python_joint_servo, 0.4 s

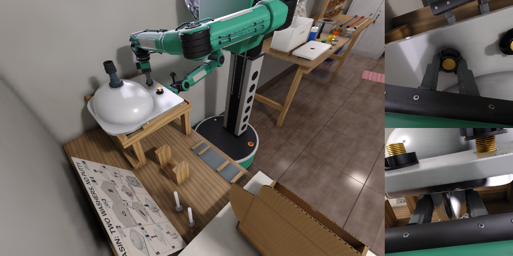R joints -22 -6 -12 108 16 10 -25, 513 -126 176, 99 9 12, 9 -100 -1, 44. L joints 86 -6 -100 80 88 -80 -118, 506 -178 257, 0 0 -100, 43 90 0, 26. Torso joints 703. Base. Camera 879 667 751, -43 -56 -70, -76 65 -5
right.servo_j([-0.378, -0.098, -0.207, 1.886, 0.278, 0.181, -0.440])
right.gripper.move(0.044)
left.servo_j([1.504, -0.112, -1.749, 1.399, 1.531, -1.391, -2.062])
left.gripper.move(0.026)
torso.move(0.703)
base.move(0.000, 0.000, 0.000)

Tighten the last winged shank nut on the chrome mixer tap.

right.servo_j([-0.379, -0.107, -0.204, 1.887, 0.276, 0.185, -0.445])
right.gripper.move(0.025)
left.servo_j([1.503, -0.112, -1.748, 1.398, 1.531, -1.392, -2.077])
left.gripper.move(0.050)
